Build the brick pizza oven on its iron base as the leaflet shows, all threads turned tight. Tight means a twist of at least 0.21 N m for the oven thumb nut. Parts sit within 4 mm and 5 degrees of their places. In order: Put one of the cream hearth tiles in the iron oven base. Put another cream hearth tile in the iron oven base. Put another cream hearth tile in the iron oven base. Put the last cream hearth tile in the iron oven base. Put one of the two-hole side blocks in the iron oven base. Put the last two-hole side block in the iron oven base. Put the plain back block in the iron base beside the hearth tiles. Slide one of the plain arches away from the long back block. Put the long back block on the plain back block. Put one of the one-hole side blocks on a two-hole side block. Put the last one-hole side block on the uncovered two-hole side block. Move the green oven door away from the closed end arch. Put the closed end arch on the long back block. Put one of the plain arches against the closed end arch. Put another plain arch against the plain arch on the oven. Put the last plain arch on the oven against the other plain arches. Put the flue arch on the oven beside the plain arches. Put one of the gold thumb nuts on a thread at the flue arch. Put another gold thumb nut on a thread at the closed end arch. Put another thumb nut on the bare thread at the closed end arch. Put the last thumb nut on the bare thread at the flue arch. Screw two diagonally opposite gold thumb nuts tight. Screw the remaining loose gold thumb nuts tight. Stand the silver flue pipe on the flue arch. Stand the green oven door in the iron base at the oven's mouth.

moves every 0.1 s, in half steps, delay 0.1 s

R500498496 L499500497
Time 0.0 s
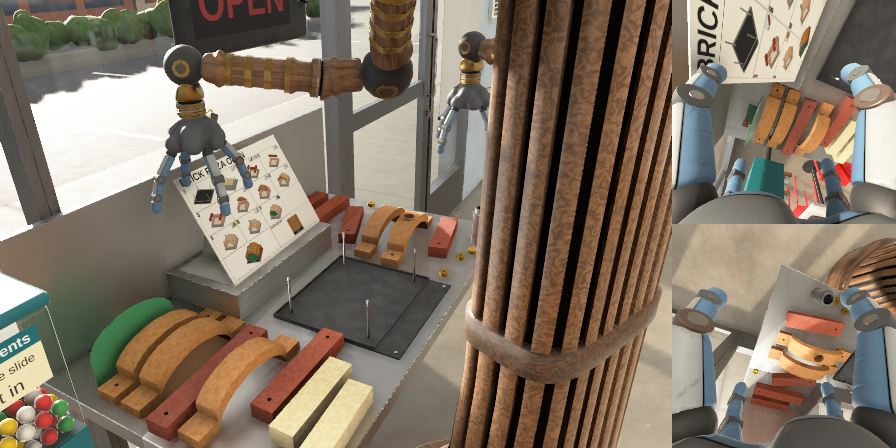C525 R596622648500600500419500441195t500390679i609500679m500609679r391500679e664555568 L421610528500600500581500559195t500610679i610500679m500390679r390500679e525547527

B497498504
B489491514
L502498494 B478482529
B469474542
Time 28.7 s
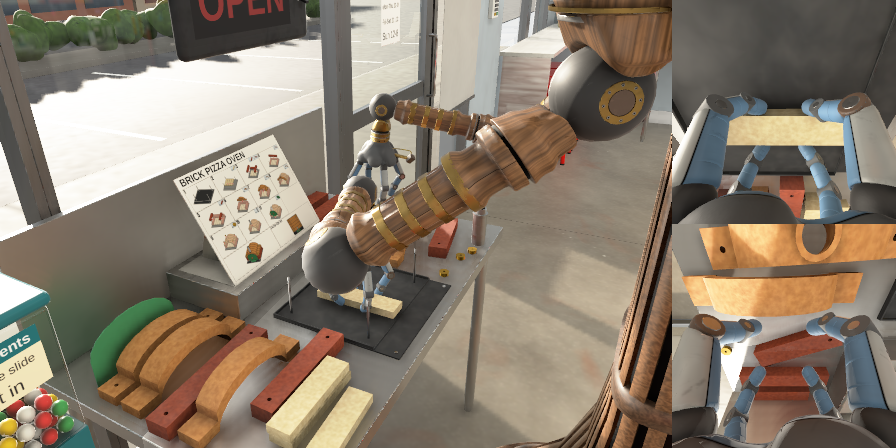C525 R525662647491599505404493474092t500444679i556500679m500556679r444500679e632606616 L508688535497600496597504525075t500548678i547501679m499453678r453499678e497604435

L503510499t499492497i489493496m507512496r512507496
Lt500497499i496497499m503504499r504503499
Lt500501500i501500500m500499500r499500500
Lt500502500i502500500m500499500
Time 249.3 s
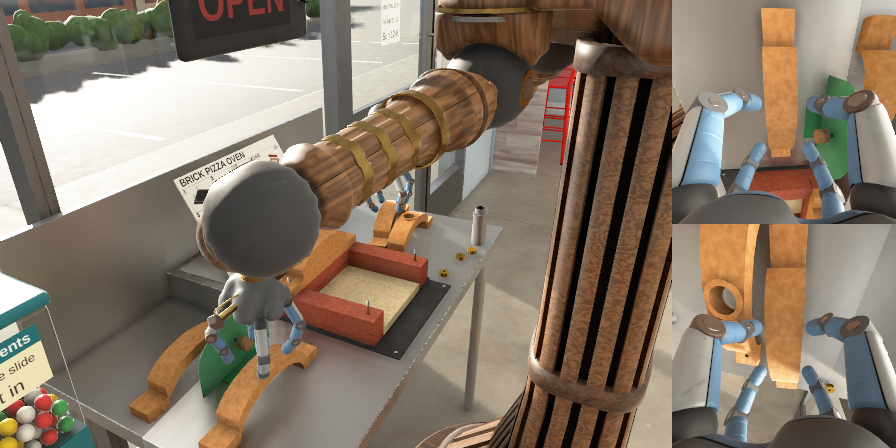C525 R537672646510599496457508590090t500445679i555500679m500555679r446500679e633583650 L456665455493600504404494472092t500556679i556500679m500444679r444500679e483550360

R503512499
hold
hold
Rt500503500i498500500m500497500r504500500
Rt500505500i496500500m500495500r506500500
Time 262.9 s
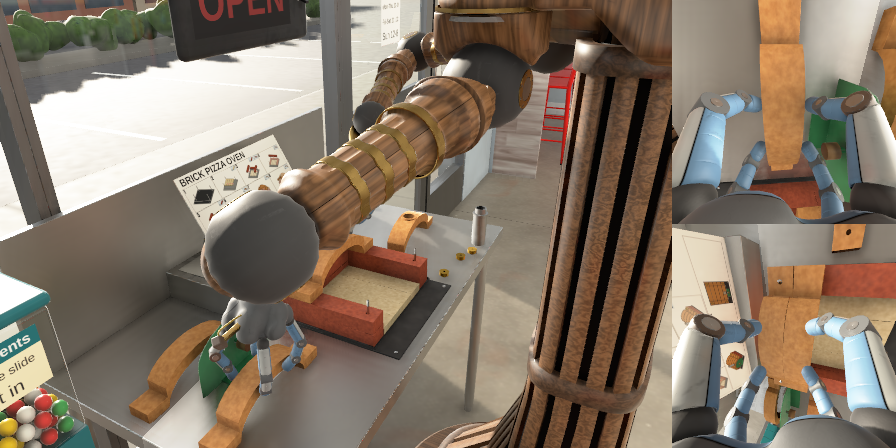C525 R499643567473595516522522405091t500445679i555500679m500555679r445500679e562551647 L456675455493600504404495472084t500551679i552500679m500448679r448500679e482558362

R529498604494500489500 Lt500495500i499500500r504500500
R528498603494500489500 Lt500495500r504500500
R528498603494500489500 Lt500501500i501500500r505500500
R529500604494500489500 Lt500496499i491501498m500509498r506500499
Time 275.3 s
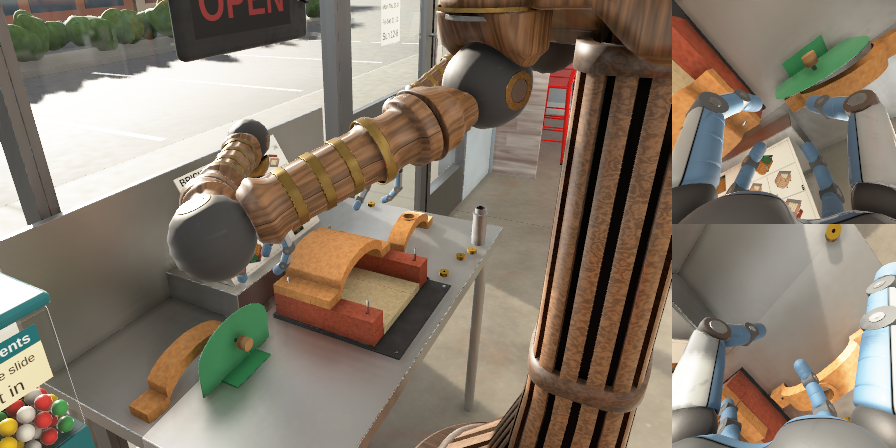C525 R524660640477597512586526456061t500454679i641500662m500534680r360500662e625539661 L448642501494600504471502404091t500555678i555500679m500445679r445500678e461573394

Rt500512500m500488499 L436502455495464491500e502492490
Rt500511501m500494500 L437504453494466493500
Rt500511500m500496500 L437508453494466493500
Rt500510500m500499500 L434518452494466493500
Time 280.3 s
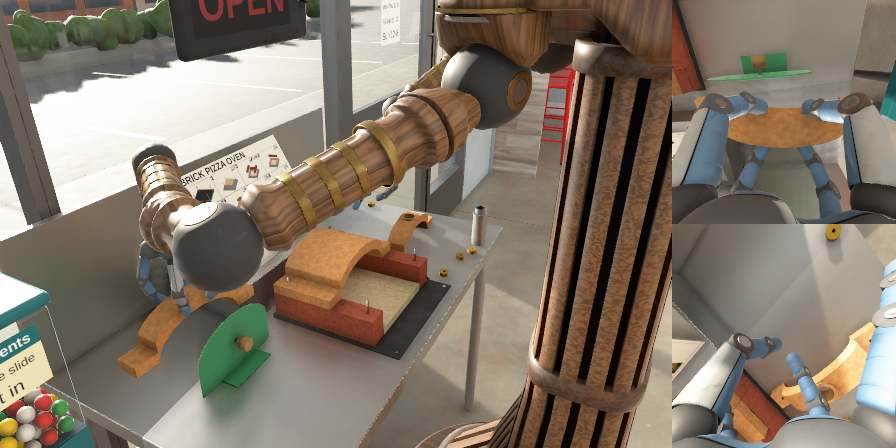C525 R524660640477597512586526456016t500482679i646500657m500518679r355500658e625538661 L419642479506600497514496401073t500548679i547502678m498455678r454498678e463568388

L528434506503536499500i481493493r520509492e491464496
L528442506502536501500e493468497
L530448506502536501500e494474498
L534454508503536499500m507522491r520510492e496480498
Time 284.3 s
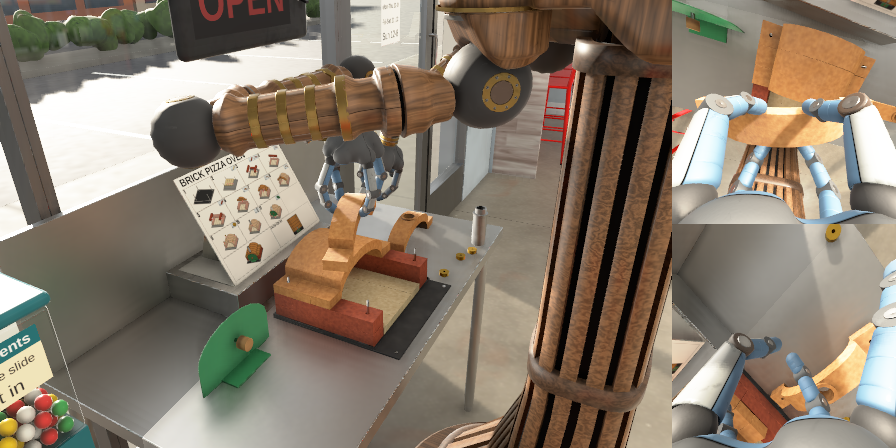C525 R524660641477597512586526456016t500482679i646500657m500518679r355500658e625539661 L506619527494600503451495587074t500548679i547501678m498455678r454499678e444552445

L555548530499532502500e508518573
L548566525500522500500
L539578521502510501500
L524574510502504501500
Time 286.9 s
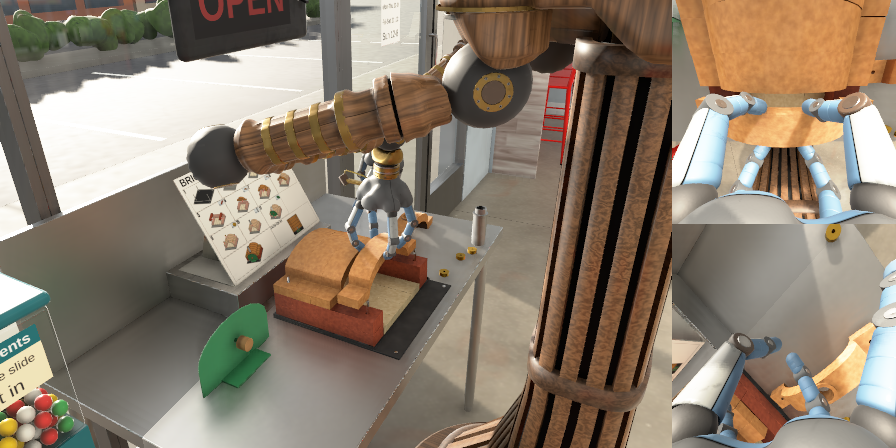C525 R524660641477597512586526456016t500482679i646500657m500518679r355500658e625539661 L522650534494600503475496597074t500548679i547501678m498455678r454499678e449569464

L504512495
L502518496
L502514496
L502508496
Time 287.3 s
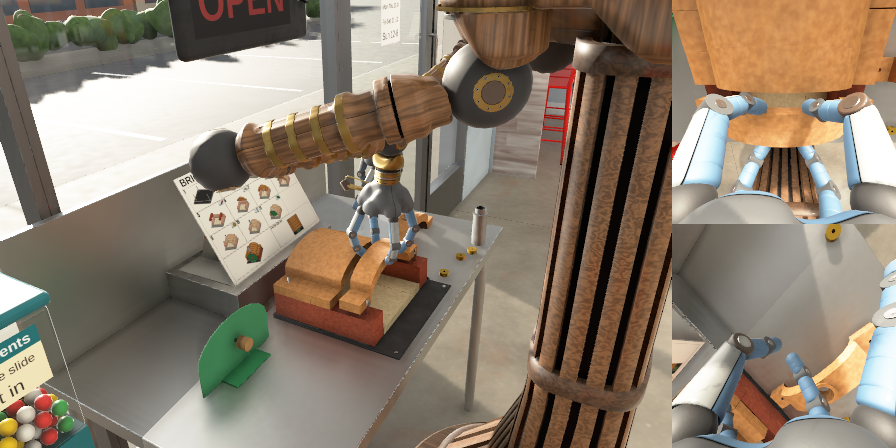C525 R524660641477597512586526456016t500482679i646500657m500518679r355500658e625539661 L522654534494600502475496597074t500548679i547501678m498455678r454499678e449570464

L501506498
L501510498t499491497i490496497m504511496r510504497
Lt500499500i499500500m500501500r501500500
Lt500501500i501500500m501499500r499500500
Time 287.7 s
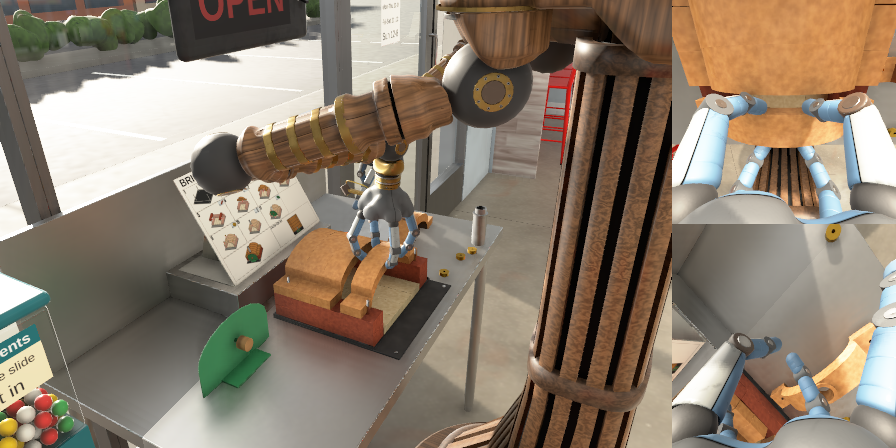C525 R524660641477597512586526456016t500482679i646500657m500518679r355500658e625538661 L523656534494600503475496597075t500548679i547502678m497454678r453498678e450572464

L500500496500500500500t500502500i502499500m501499500r499501500
Lt500502500i503499500m501498500r498501500
Lt500503500i503499500m502497500r498501500
Lt500506500i507499500m503492500r493502500
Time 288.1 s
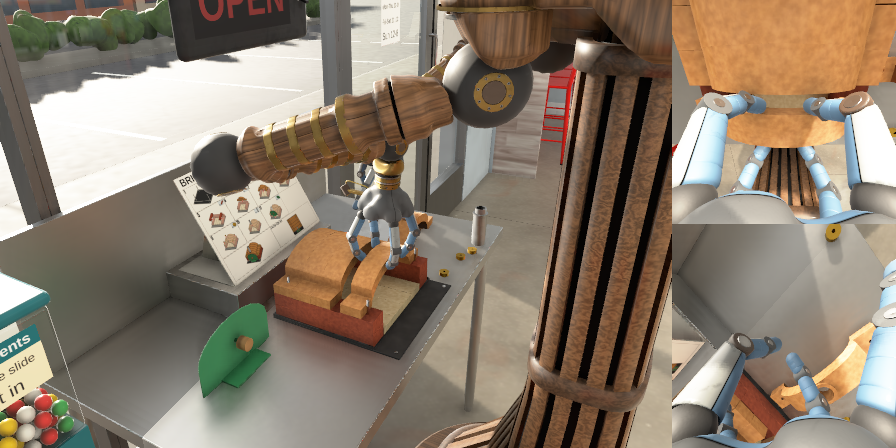C525 R524660641477597512586526456016t500482679i646500657m500518679r355500658e625539661 L523656534494600503475496597079t500551679i550502678m497452679r451497678e450572464

Lt500504500i505499500m503491500r492503500
Lm503493500
Lm501498500r498501500
Lm500501500
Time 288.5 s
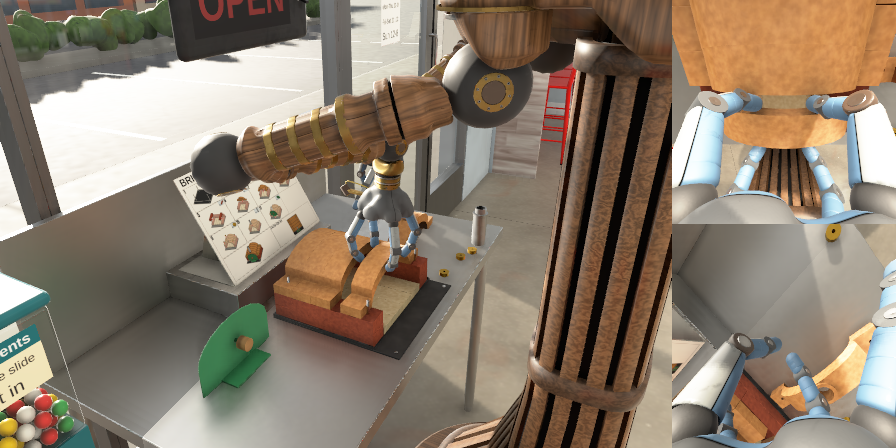C525 R524660641477597512586526456016t500482679i646500657m500518679r355500658e625539661 L523656534494600503475496597092t500555679i555501678m500443679r444500678e450572464

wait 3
L502496496503500503500
L504494495509500515500
L507494494513500521500
L509494495515500522500
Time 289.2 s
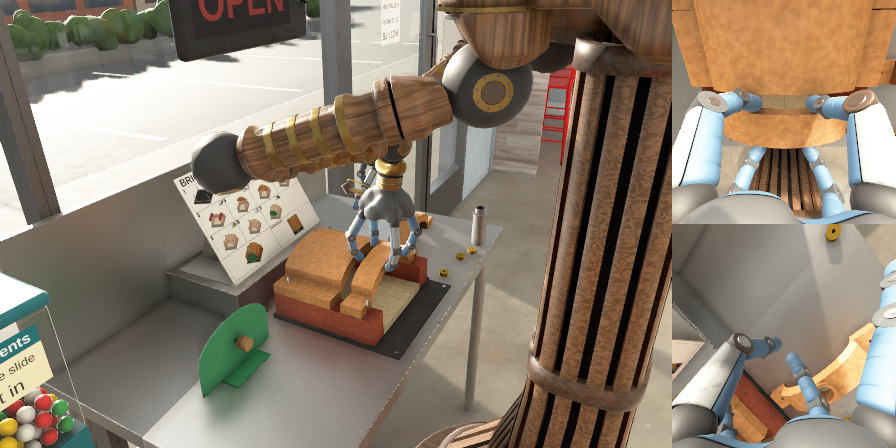C525 R524660641477597512586526456016t500482679i646500657m500518679r355500658e625539661 L523655534487599507475490596091t500555679i555501678m500445679r444500678e450572468

L507494494514500523500
L507492494514500523500
L502494496510500517500
L493498501
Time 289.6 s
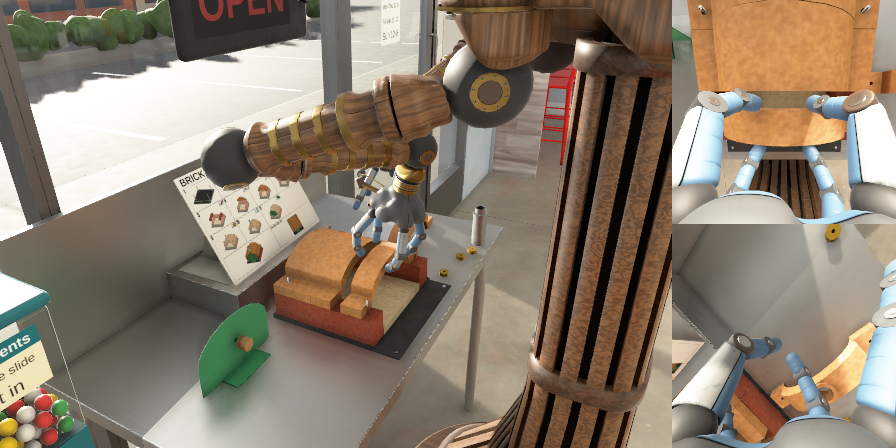C525 R524660641477597512586526456016t500482679i646500657m500518679r355500658e625539661 L523654533472595516478478595091t500555679i555501678m500445679r444500678e452572474

L487500505501500503500
L482500507
L481502509r502501500
L481502509m502502500r503502501
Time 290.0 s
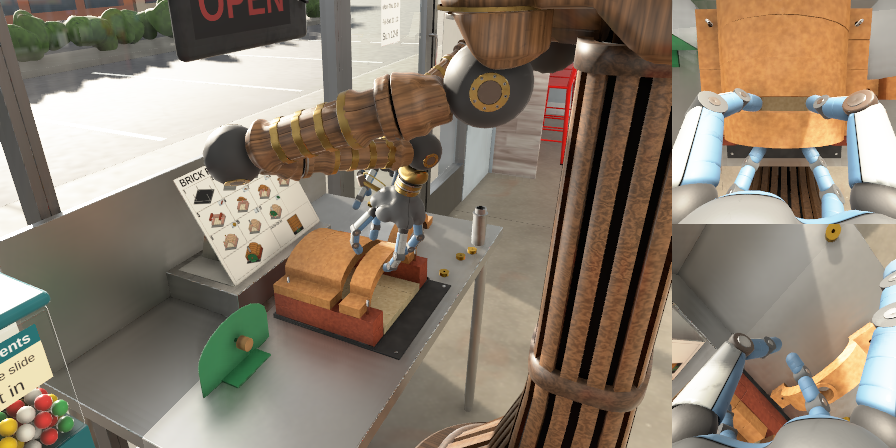C525 R524660640477597512586526456016t500482679i646500657m500518679r355500658e625539661 L521654535469593518478475594092t500555679i555501678m498443679r442498678e452571475

L484502506m503503500
L489502504r504503501
Lm503503500
Lm503503500r504503500
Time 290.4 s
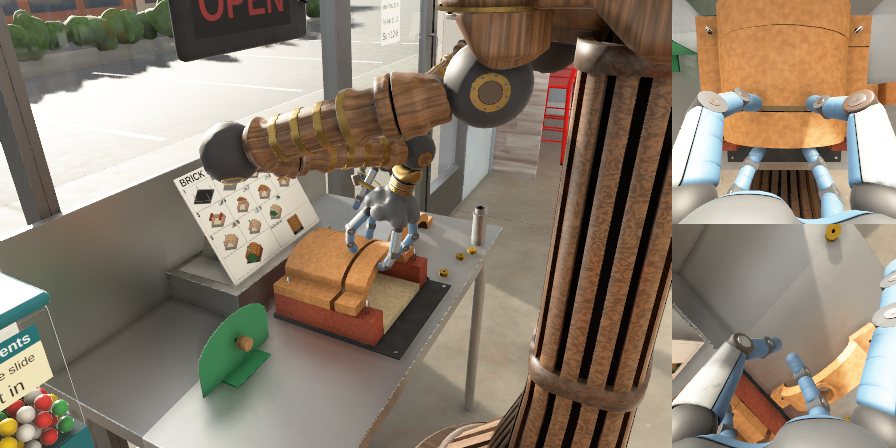C525 R524660641477597512586526456016t500482679i646500657m500518679r355500658e625539661 L519654536470594517478475594092t500555679i555501678m499444679r443498679e451570474

hold
Lr504503499
Lr503503499
L494500499
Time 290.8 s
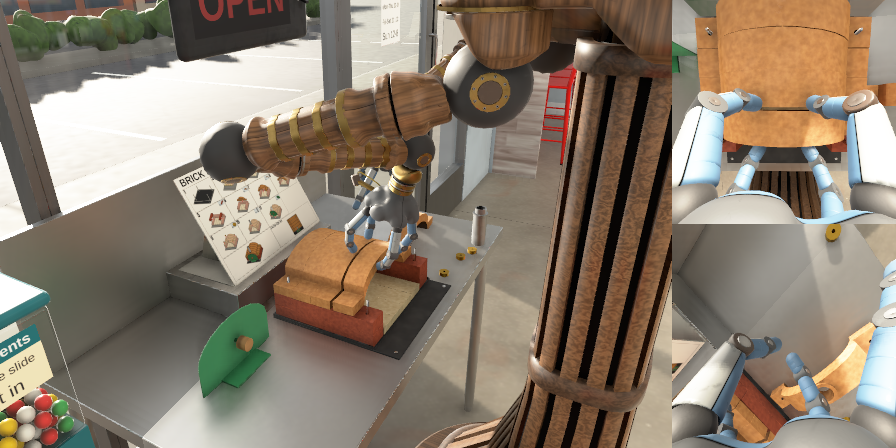C525 R524660641477597512586526456016t500482679i646500657m500518679r355500658e625539661 L518654536469593518479475594091t500555679i555501678m501445679r445500679e451570474

L488500502
L488500502
hold
hold
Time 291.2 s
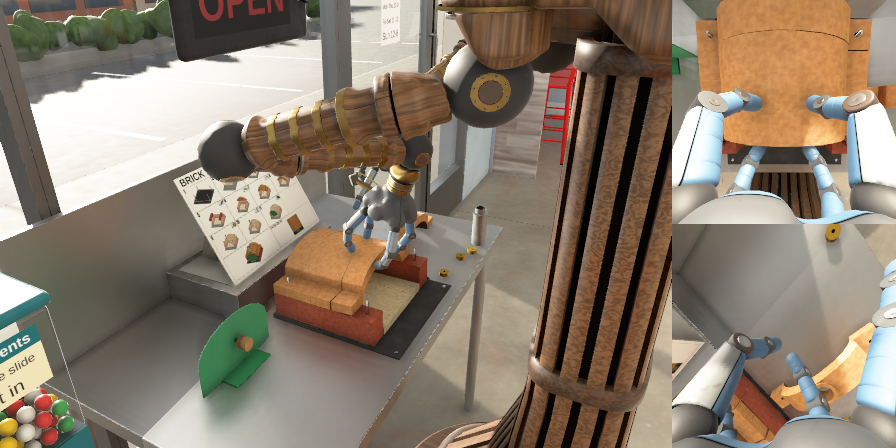C525 R524660641477597512586526456016t500482679i646500657m500518679r355500658e625539661 L517654537469594518479475594091t500555679i555501678m500445679r444500679e451569473

hold
hold
hold
L504496495r504502499
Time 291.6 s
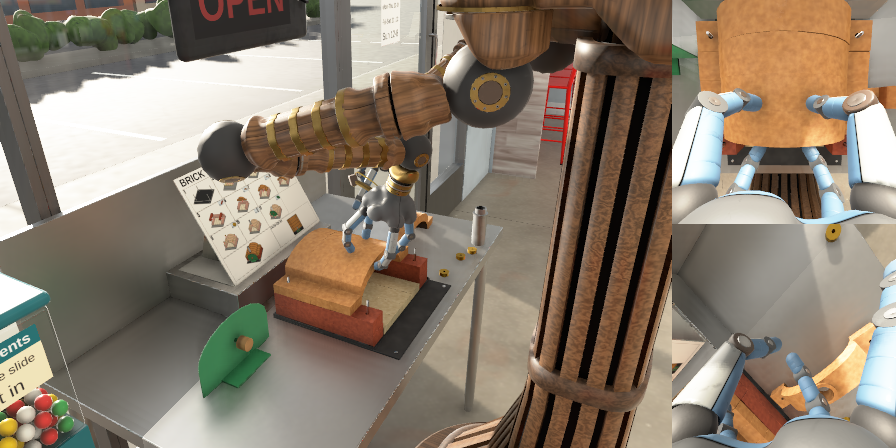C525 R524660641477597512586526456016t500482679i646500657m500518679r355500658e625539661 L517654537469593518478475594091t500555679i555501678m500445679r444500679e451569473

L507492494
L505476493m501501500r503501499
L501460494501498498500t500497500i498499501m499503500r501499500
L490454489503488497500t500492500i492500500m498508500r499498500
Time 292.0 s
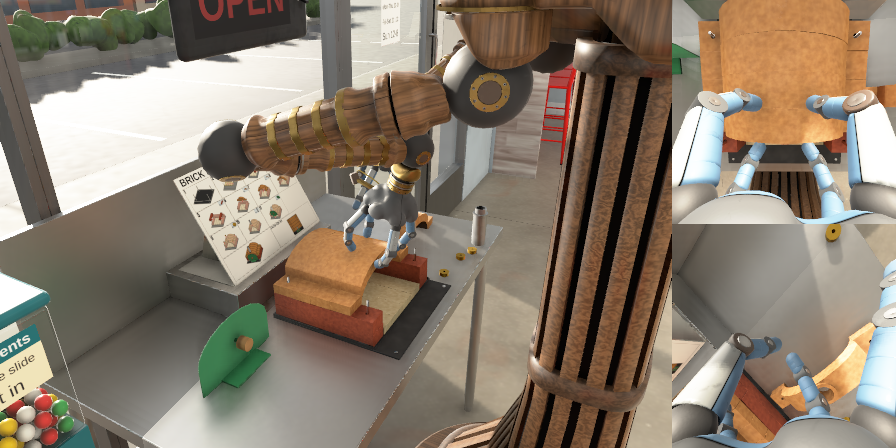C525 R524660641477597512586526456016t500482679i646500657m500518679r355500658e625539661 L518652536469593518478475594090t500555679i555500678m502446679r447502678e451568473

L477458482507478494500t500488500i489500500m499512500
L471472477509472493500t500488500i488500500m499512500
L469486476509468493500t500488500i488500500m500512500
L473496477510464491500t500488500i488500500m500512500e498526434
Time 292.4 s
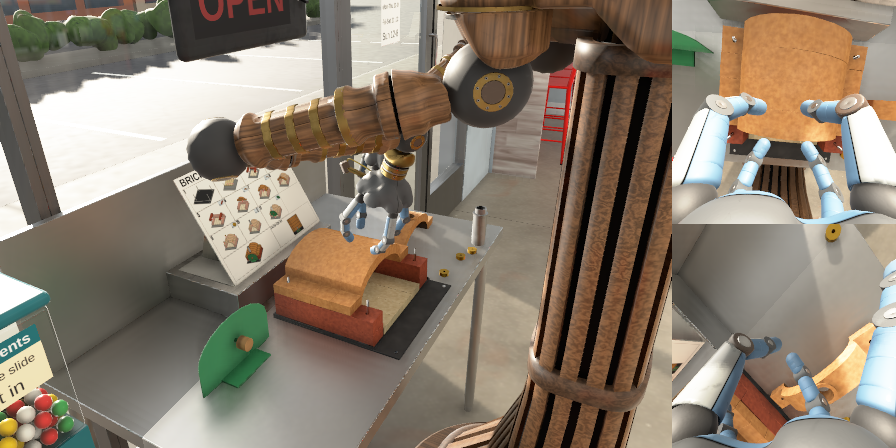C525 R524660641477597512586526456016t500482679i646500657m500518679r355500658e625539661 L512643533470594518461471587064t500542679i544500679m500458679r446500678e448567461

L475498478510464491500t500488500i488500500m500513500e502530435
L476498481509466493500t500488500i488500500m500513500e503526442
L477500482509466493500t500488500i488500500m500513500
L477500482509466493500t500488500i487500500m500513500
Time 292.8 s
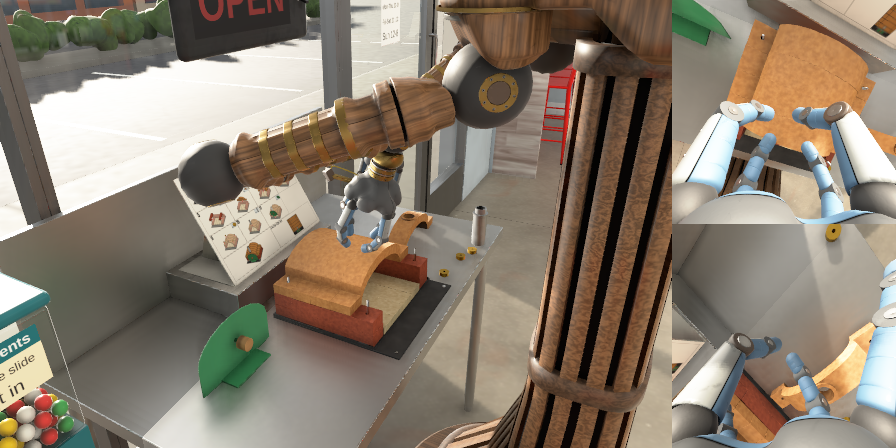C525 R524660641477597512586526456016t500482679i646500657m500518679r355500658e625538661 L507642529472594517437468571034t500526679i529500679m500473680r446500678e448573447

L479500482508466492500t500488499i487500499m500513499
L479500482508466492500t500494499i488500499m500507499
L481500483509466493500t500496500i494500499m500505499
L482498486509466493500t500499500i498500499m500503499r502500500
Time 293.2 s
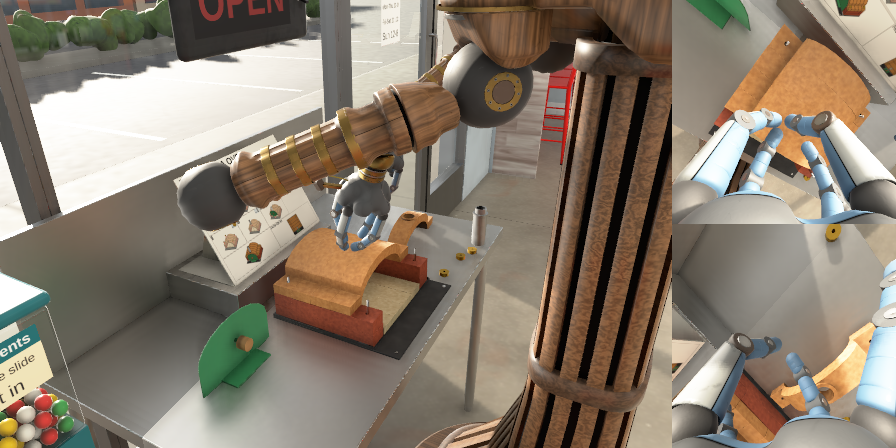C525 R524660641477597512586526456016t500482679i646500657m500518679r355500658e625539661 L502643526473595516421469553009t500514678i516500679m500485679r446500678e450578439

L482498486509464493500t500494497i493500495m500510495r510500498
L480500485509464493500t500499500i498500500m500501500r504500500e513518464
L483500484507466494500r507500501e498490475
L483500484507466494500r509500501e498490473
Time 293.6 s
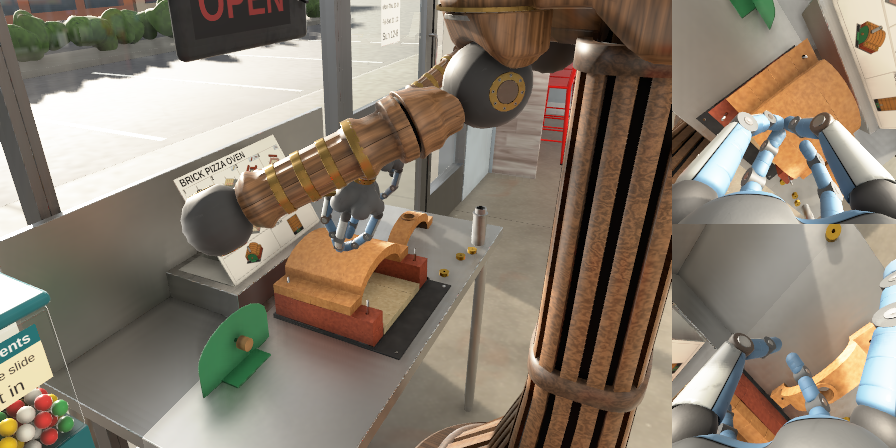C525 R524660641477597512586526456016t500482679i646500657m500518679r355500658e625539661 L498643523474595515408471527002t500511678i513500677m499490677r452500677e453583430

L482498486508466492500r511500500
L483498484508464492500i499500500r512500500
L483500484509464493500r512500500
L482500486509466495500r512500500e512512468
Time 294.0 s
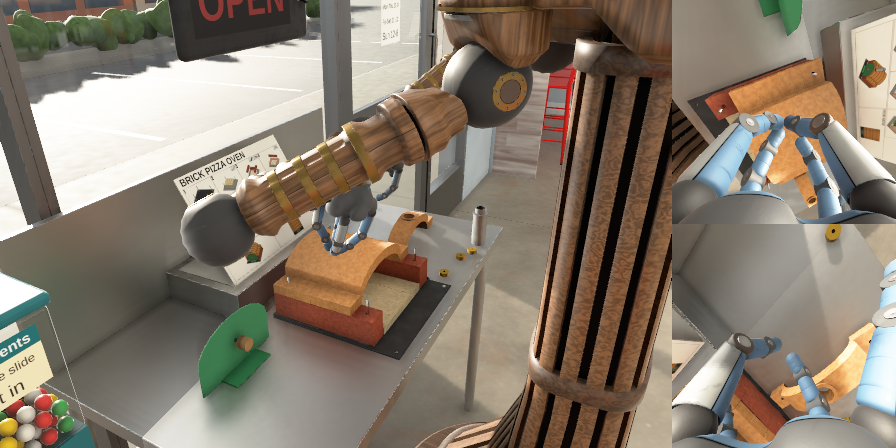C525 R524660641477597512586526456016t500482679i646500657m500518679r355500658e625539661 L494643519476596514403476496005t500513679i513500679m500488679r464500679e456586421

L483498484507466494500r512500500e499486478
L482498486507466494500r512500500e501490477
L482500486508466492500r513500500e514512471
L482500486508464492500t500498499i496500498m500503499r506500499
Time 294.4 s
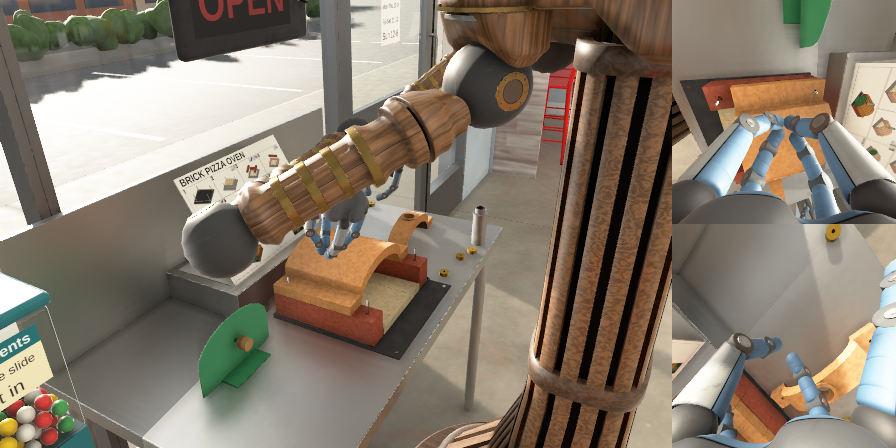C525 R524660641477597512586526456016t500482679i646500657m500518679r355500658e625539661 L489643517477596513407482469006t500513679i513500679m500488679r478500679e458586415

L483498484507464494500t500492496i488500494m500511494r508500494
L483498484507464494500t500499500i499500500m501500500r505500500e515512476
L482500486507466494500e501486478
L482500486507466494500m501498501e502488479
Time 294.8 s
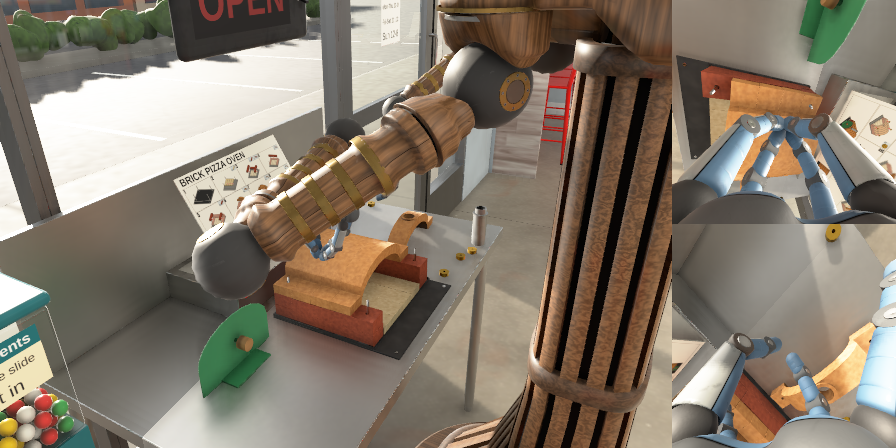C525 R524660640477597512586526456016t500482679i646500657m500518679r355500658e625539661 L486643514478597513417488446001t500511678i512500679m499490678r485500677e461590410

L482500486507464494500e514510478
L482498486507464494500
L483498484507466494500e511504481
L483498484507464494500e499484482
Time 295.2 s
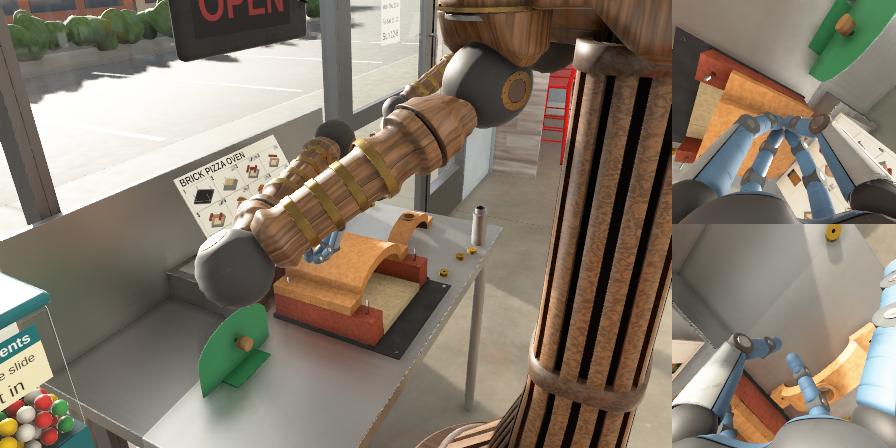C525 R524660641477597512586526456016t500482679i646500657m500518679r355500658e625539661 L482643511480597512434495425005t500512679i513500680m500488679r486500680e464590405

L482500486505464493500e503494484
L482500486505466493500
L482500486507466494500
L485498485506464496500e505496483
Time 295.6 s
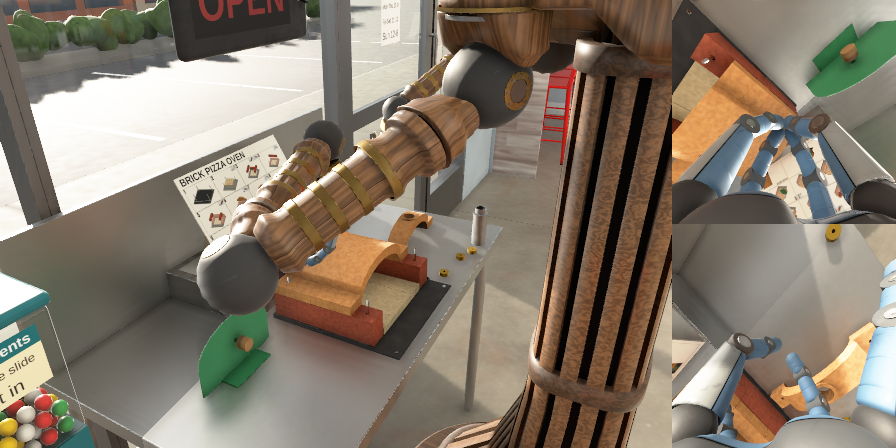C525 R524660641477597512586526456016t500482679i646500657m500518679r355500658e625539661 L478643508481598511457502410005t500512679i513500680m500488679r486500680e466590401

L486498483504464495500e496482483
L486498483505464493500e509500484
L486500481507464494500e520518483
L486500481506464496500e516510483
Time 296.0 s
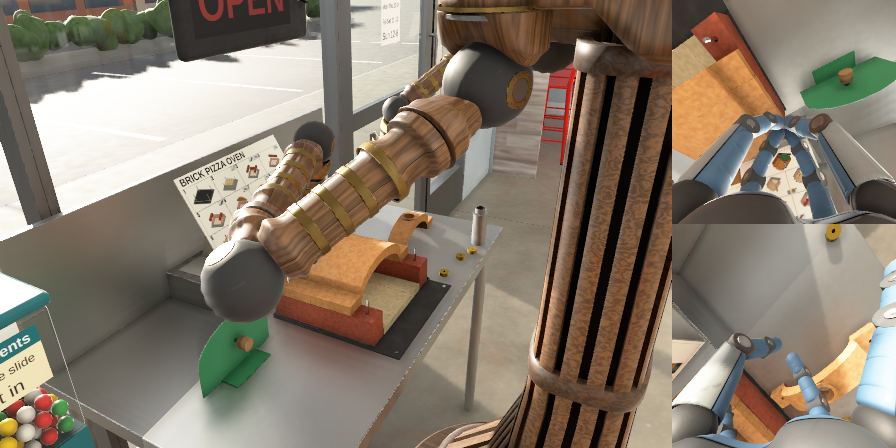C525 R524660641477597512586526456016t500482679i646500657m500518679r355500658e625539661 L474643505483598510487508401005t500512679i513500680m500488679r486500680e469592396

L489498480504464495500e501486483
L490498478504466495500e503488482
L490500478504466495500e516510483
L492500479505464493500e524522484
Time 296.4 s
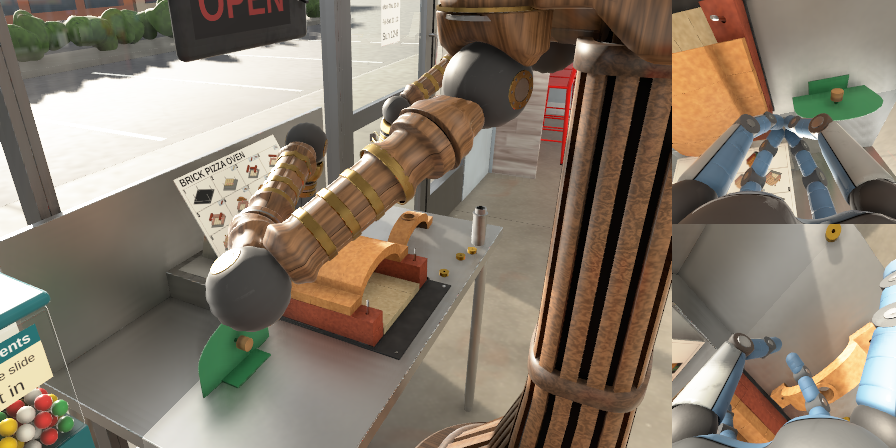C525 R524660640477597512586526456016t500482679i646500657m500518679r355500658e625539661 L471643501483598509511511401005t500512679i513500680m500488679r486500680e470590392

L494500478505464493500e512500483
L492498477504464495500e500480480
L492498477503464497500e507494483
L492500477504464495500e519514486
